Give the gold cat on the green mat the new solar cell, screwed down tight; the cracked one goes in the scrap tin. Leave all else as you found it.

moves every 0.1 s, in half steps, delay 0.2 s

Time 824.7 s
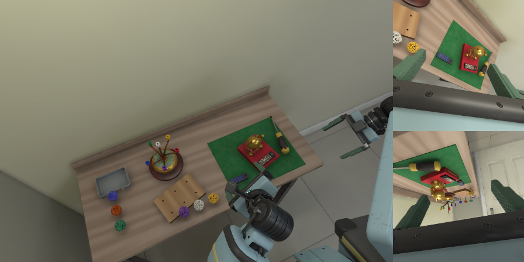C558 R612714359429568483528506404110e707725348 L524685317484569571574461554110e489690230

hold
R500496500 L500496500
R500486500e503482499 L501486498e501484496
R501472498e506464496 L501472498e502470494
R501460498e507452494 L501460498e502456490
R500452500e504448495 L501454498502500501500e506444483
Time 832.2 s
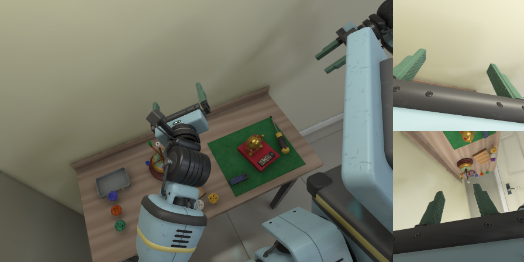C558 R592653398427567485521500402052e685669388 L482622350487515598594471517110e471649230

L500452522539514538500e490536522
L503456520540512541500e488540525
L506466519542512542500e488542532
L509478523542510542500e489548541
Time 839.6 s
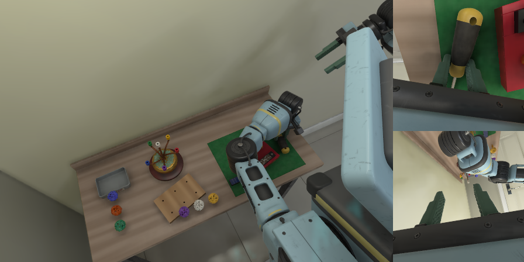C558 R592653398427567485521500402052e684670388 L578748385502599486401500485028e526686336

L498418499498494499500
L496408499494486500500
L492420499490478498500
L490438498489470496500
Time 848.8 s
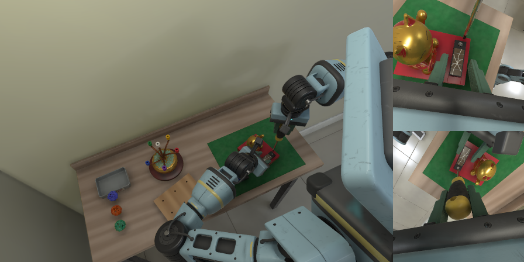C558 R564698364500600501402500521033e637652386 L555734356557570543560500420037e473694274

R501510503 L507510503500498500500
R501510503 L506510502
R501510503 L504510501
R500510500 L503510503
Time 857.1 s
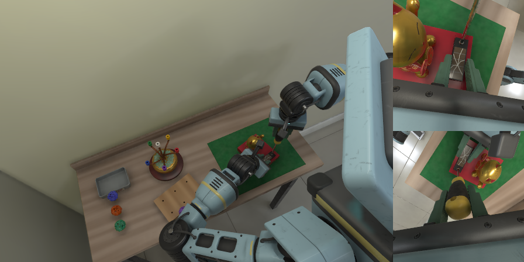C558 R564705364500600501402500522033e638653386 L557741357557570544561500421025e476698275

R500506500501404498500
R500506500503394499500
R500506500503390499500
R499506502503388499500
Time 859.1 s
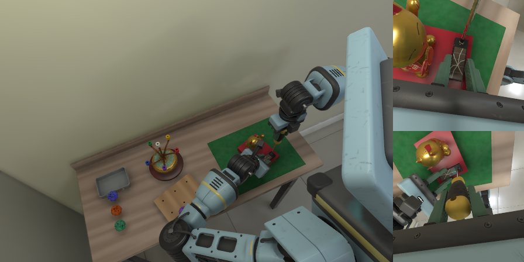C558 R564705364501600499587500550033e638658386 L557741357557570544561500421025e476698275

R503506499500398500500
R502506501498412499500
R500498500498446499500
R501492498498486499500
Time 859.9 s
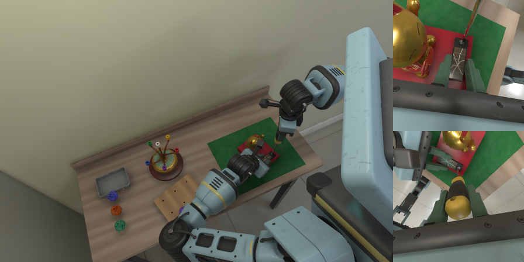C558 R565704364501600499530501595033e638657386 L557741357557570544561500421025e475698275

R500498500500608500500
R500498500500610500500
R498500499499610502500
R498500499499608502500
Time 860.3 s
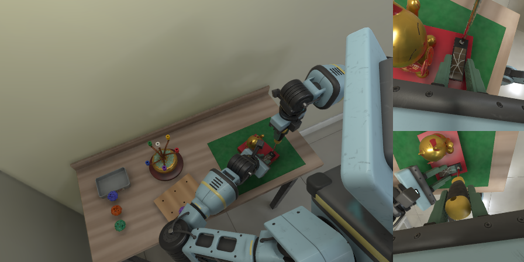C558 R564703364500600499589500546033e638657386 L557741357557570544561500421025e475698275

R498500499498608499500
R498500499498610499500e500492500
R497500501500610500500
R499500502499610502500
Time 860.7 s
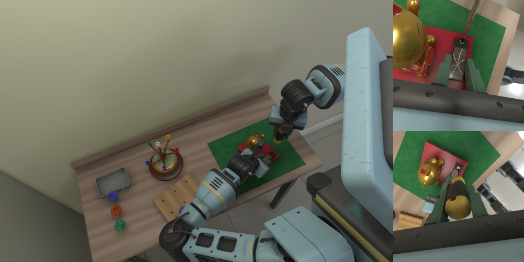C558 R564704364499600499594500465033e638656386 L557741357557570544561500421025e475698275

R499498502499608502500
R501500503500608500500
R500500500500610500500
R500500500498610499500e501486498
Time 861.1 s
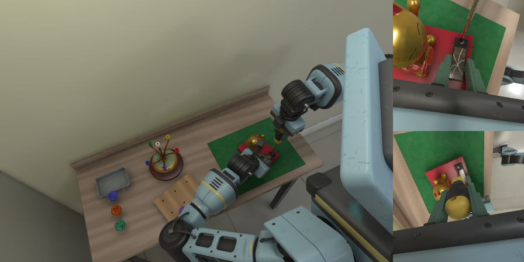C558 R564703364498600500538501407033e639655386 L557741358557570544561500421025e475699275

R500500500498608499500
R499500502500610500500
R501502503500610500500 L500502500
R502498501500610500500
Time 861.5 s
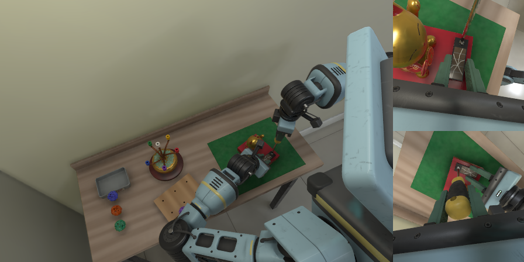C558 R564704364499600501457501410033e638652386 L557741357557570544561500421025e476698275

R502498501500608500500
R502498501500606500500
R502500501499600502500
R500502500499586502500
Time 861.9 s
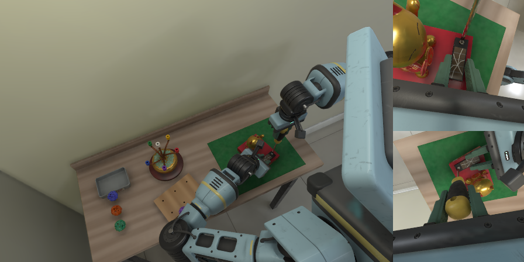C558 R564704365501600502404501471033e638651386 L557741357557570544561500421025e476698275

R500508500498552499500
R501512498
R500510500
R502506501
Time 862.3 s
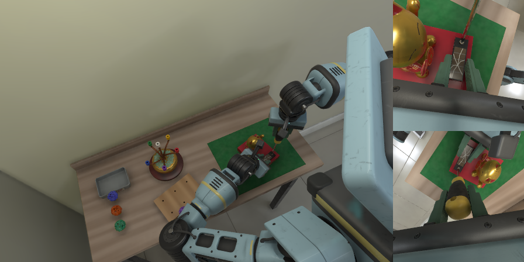C558 R564705364501600501402501522033e638651386 L557741357557570544561500421025e476698275

hold
hold
R500506500501464498500
R500506500501424498500
R500506500501404498500e504500501
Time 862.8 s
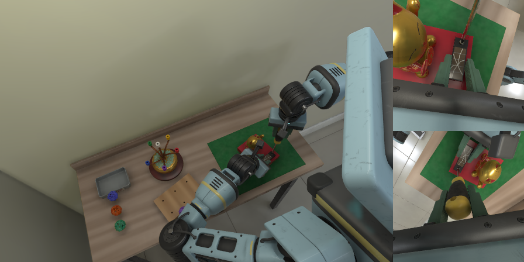C558 R564705364501600501402500522033e638651386 L557741357557570544561500421025e476698275

R500506500500394500500
R500506500500388500500
R500506500502388501500
R500506500502388501500
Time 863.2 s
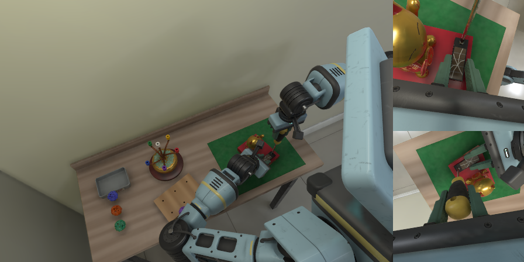C558 R564705364500600501410500457033e638652386 L557741357557570544561500421025e475698275

R498506499502388501500
R498506499502388501500
R498506499500388500500
R498506499500388500500
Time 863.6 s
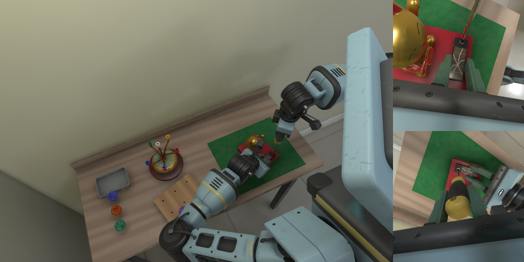C558 R564705364499600501471501404033e639653386 L557741357557570544561500421025e476698275

R498506499502388501500
R498506499501388503500
R500506500499390502500
R500506500499388502500e502504501
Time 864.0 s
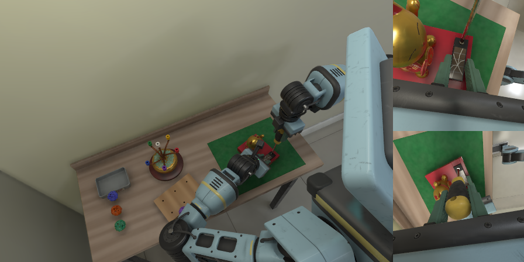C558 R564705364499600500551500414033e638655386 L557741357557570544561500421025e475698275

R501506498499388502500
R499506497500388500500
R501506498500388500500
R501506498499388502500
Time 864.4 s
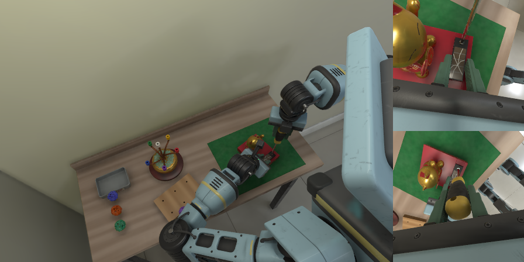C558 R564705364499600499598500479033e638656386 L557741358557570544561500421025e476698275

R500506500497388501500
R500506500498388499500
R501506498498390499500
R501506498498398499500
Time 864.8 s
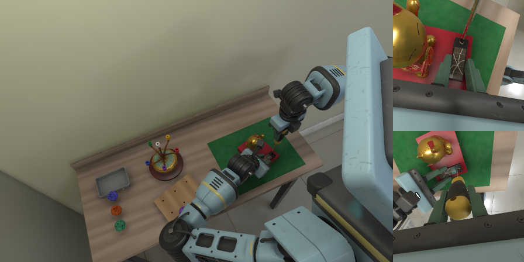C558 R564705364500600499581500559033e638657386 L557741357557570544561500421025e476698275

R501506498498412499500
R501498498498446499500
R501492498498486499500
R501490498498532499500e500490500
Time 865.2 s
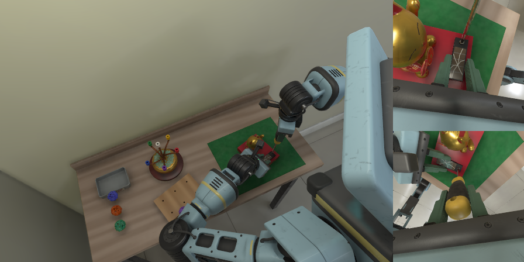C558 R564705364501600500520500598033e637658386 L557741357557570544561500421025e476698275

R500496500498570499500e502492501
R500500500498594499500
R498500499499604502500
R498498499499608502500
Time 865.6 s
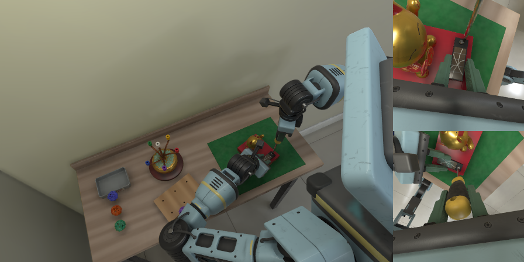C558 R565704364502600499538500592033e637656386 L557741357557570544561500421025e475698275

R498498499500608500500
R498500499500608500500
R498500499500610500500e504488500
R499500502498610499500
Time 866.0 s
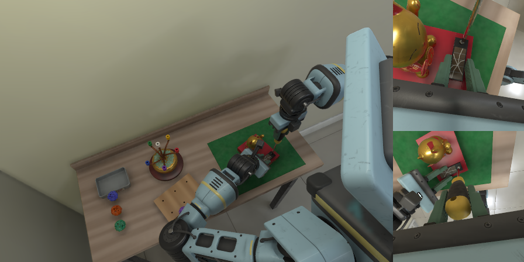C558 R564703364500600498593501536033e638656386 L557741358557570544561500421025e475698275

R497500501499610502500
R499502502499610502500
R499498502500608500500
R500498500498608499500
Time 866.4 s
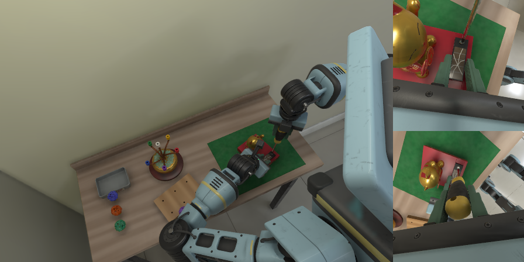C558 R564704364499600499590501456033e639654386 L557741358557570544561500421025e476698275

R500500500500610500500
R499500502500610500500e498488499
R499500502500610500500
R500500500500610500500
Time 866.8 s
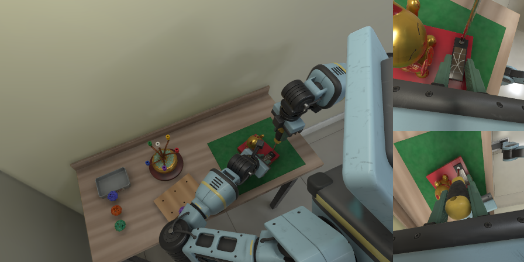C558 R564703364498600500528501404033e639653386 L557741358557570544561500421025e476698275

R500498500499608502500
R502500501497608501500
R504500501498610499500e501486498
R502500501500610500500
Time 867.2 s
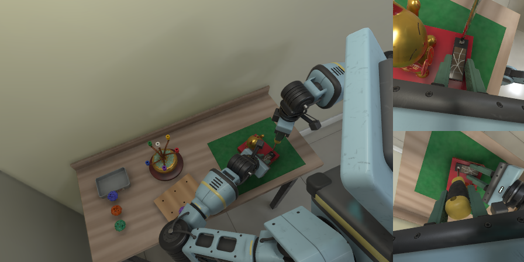C558 R564703364499600502448501415033e638651386 L557741358557570544561500421025e475699275

R500498500500608500500
R500500500498600499500
R502502501498586499500
R502508501500552500500
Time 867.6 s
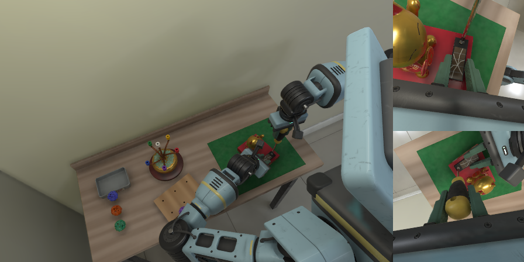C558 R564703364500600502402501481033e638649386 L557741358557570544561500421025e476698275

R502512501
R500510500
hold
hold
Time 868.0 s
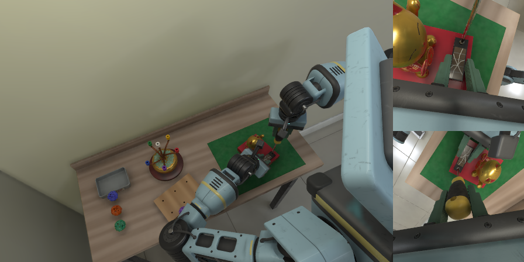C558 R564705364500600502402500522033e638649386 L557741357557570544561500421025e476698275

R500506500501464498500
R500506500501424498500
R500506500501402498500
R500506500500394500500
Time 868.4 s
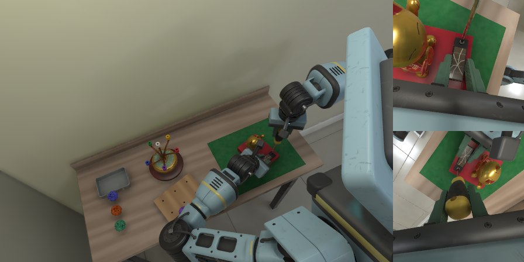C558 R564705364501600502401500511033e638649385 L557741357557570544561500421025e476698275

R499506502500390500500
R499506502500388500500e504502501
R498506499502388501500
R498506499502388501500
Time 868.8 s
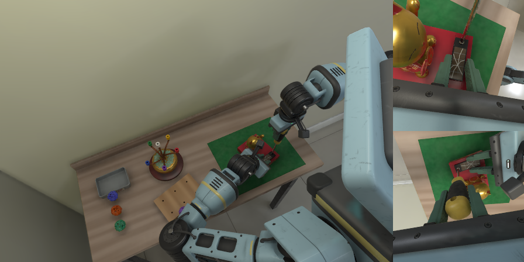C558 R564705364499600501421500439033e638651386 L557741357557570544561500421025e476698275

R498506499502388501500
R498506499502388501500
R498506499502388501500
R498506499500388500500
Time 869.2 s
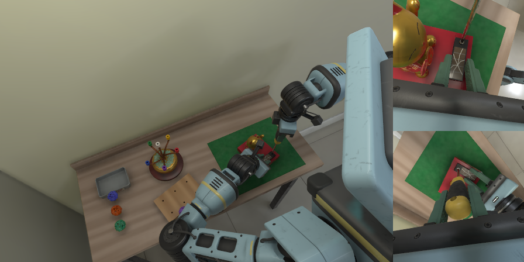C558 R564705364499600501491500400033e639652386 L557741357557570544561500421025e476698275

R498506499499390502500
R501506498499388502500
R501506498499388502500
R499506497499388502500
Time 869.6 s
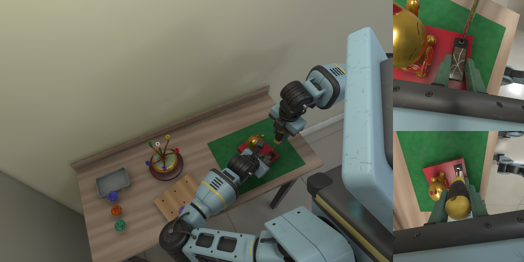C558 R564705364499600499568500426033e638654386 L557741357557570544561500421025e476698275

R499506497500388500500
R501506498500388500500e500504500
R501506498497390501500
R500506500497388501500
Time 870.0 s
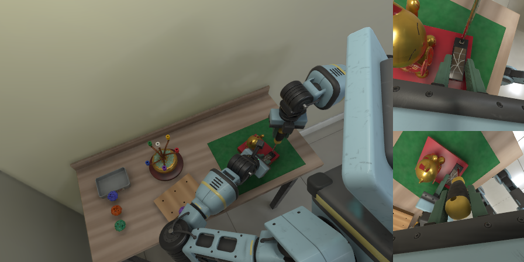C558 R564705364500600499600500501033e638655386 L557741357557570544561500421025e476698275

R501506498498388499500
R501506498498390499500
R501506498498398499500
R501506498498412499500
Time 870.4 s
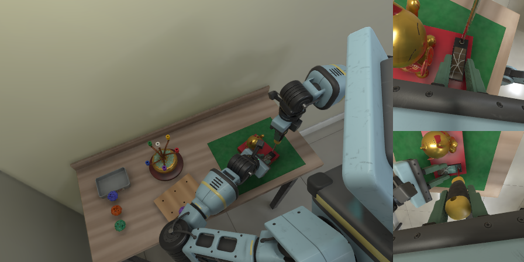C558 R564704364501600499567500574033e638656386 L557741358557570544561500421025e476698275

R501498498498446499500
R501492498498486499500
R501490498498532499500
R500494500498570499500e502490501
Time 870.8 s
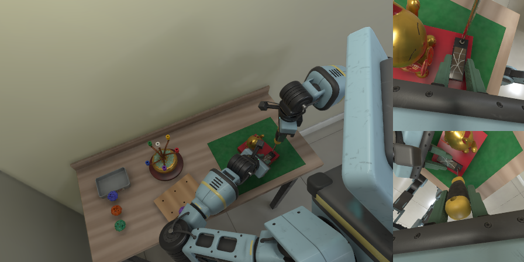C558 R564704364501600500514500599033e637657386 L557741357557570544561500421025e476698275

R498498499498592499500
R498500499499604502500
R498500499499608502500
R500500500500608500500
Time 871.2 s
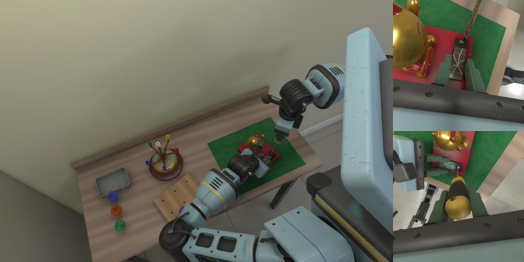C558 R564703364502600498555501584033e638655386 L557741357557570544561500421025e475699275

R498500499498610499500
R496500499500610500500
R497500501500610500500e504486500
R500500500499608502500
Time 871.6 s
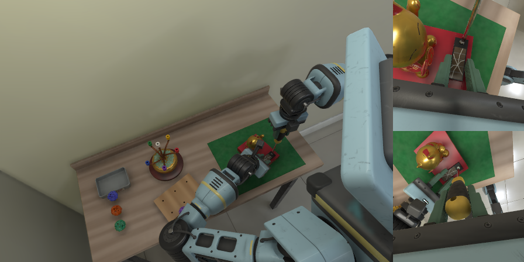C558 R564703363500600498599501516033e638655386 L557741358557570544561500421025e475698275

R499500502499608502500
R499502502498610499500
R499498502498610499500
R500498500500608500500
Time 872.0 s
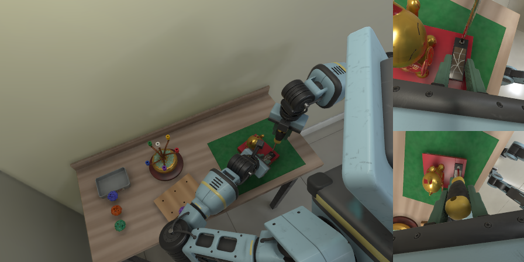C558 R564703364498600499579501438033e639652386 L557741358557570544561500421025e476698275

R500500500500608500500
R499500502500610500500e501484498
R499500502500610500500
R502500501500610500500
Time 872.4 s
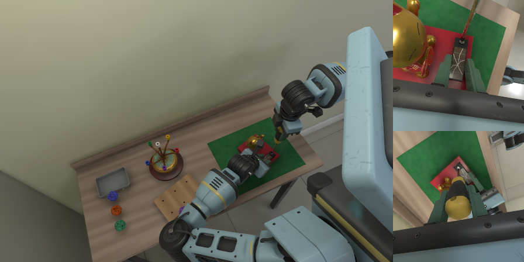C558 R564703364498600501508501400033e639651386 L557741357557570544561500421025e476698275

R502500501499610502500
R502498501499608502500
R502500501498608499500
R502500501498608499500
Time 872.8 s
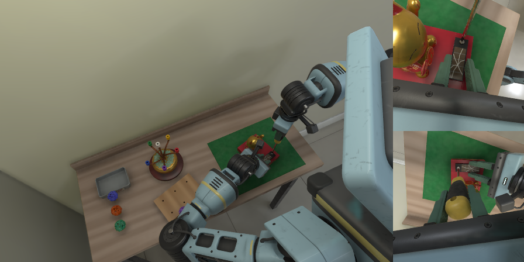C558 R564703364499600502431501428033e639648386 L557741358557570544561500421025e476698275

R502500501500600500500e501486498
R500500500500586500500
R501506498500552500500
R500512500
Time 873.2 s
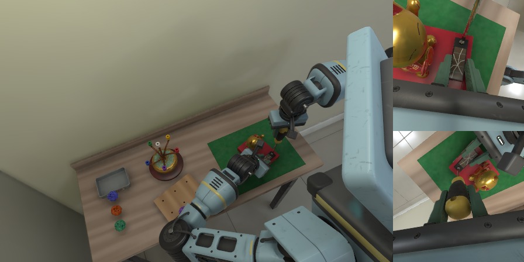C558 R564703365501600502400501499033e638646385 L557741358557570544561500421025e476698275

hold
R502506501
hold
hold
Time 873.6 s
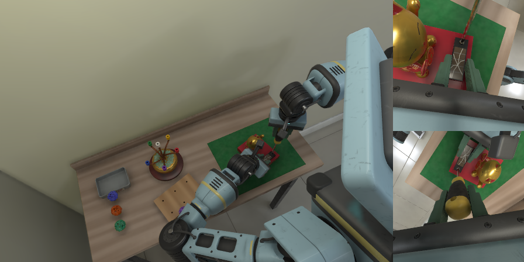C558 R564704364501600502402500522033e638646385 L557741357557570544561500421025e475698275

R500506500499464497500
R499506502501424498500
R500506500501402498500
R500506500500394500500
R499506502500390500500e506506502
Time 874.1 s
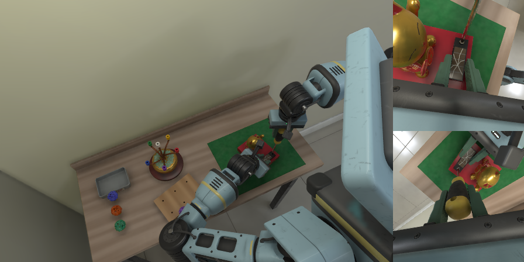C558 R564704364500600502400501495033e638647385 L557741357557570544561500421025e475698275

R497506501500388500500
R498506499502388501500
R498506499502390501500
R498506499502390501500
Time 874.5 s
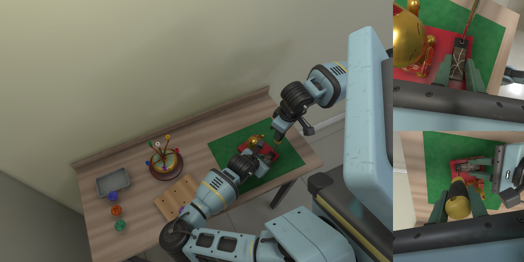C558 R564704364499600501435500424033e639649386 L557741358557570544561500421025e476698275

R498506499500390500500
R498506499500388500500
R499506497499388502500
R499506497499388502500
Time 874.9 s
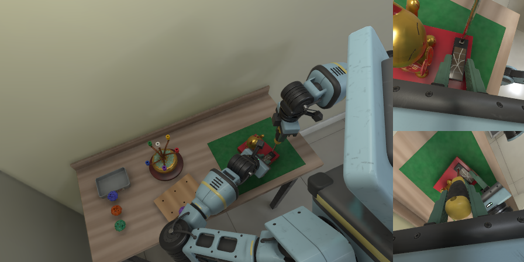C558 R564704364499600500512501401033e639651386 L557741357557570544561500421025e476698275

R499506497499388502500
R499506497499388502500
R501506498499390502500
R501506498499390502500
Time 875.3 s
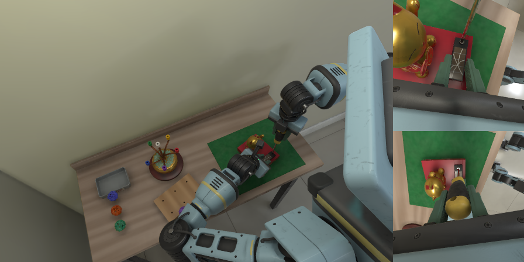C558 R564704364499600499582500442033e638653386 L557741357557570544561500421025e476698275

R501506498497388501500
R501506498498388499500e497506501
R501506498498388499500
R501506498498388499500
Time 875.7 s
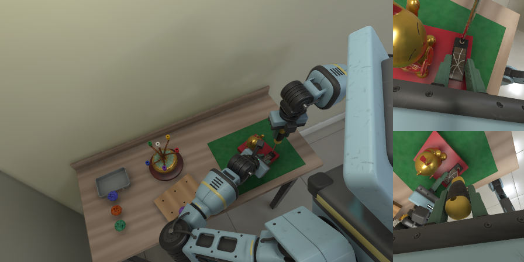C558 R564704364500600499598500521033e638655386 L557741357557570544561500421025e476698275

R501506498498390499500
R501506498498398499500
R500506500498412499500
R501498498498446499500
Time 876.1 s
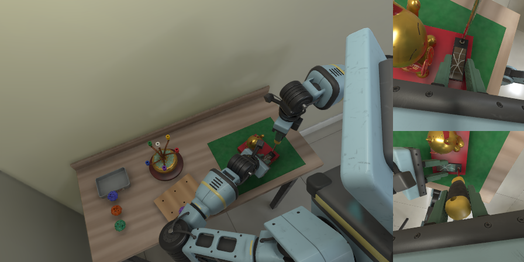C558 R564704364501600500551500586033e638656386 L557741358557570544561500421025e475699275

R501492498498488499500e503488499
R501490498498534499500
R501494498498570499500
R498502499498592499500
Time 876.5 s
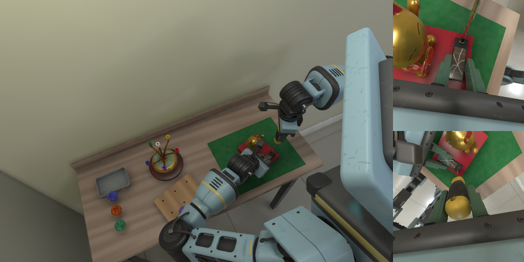C558 R564704364502600500513500599033e638655386 L557741358557570544561500421025e476698275

R498500499499604502500
R498498499499610502500
R498498499500610500500
R497500501498608499500
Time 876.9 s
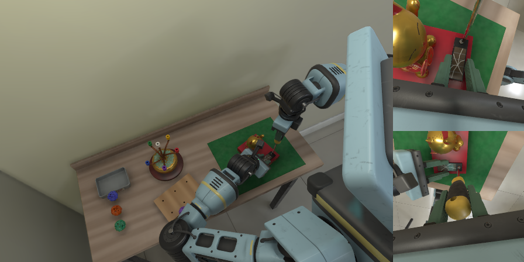C558 R564703363501600498571501571033e638654386 L557741357557570544561500421025e476698275

R497500501498608499500e502490501
R499500502500610500500
R500500500500610500500
R497498501499608502500
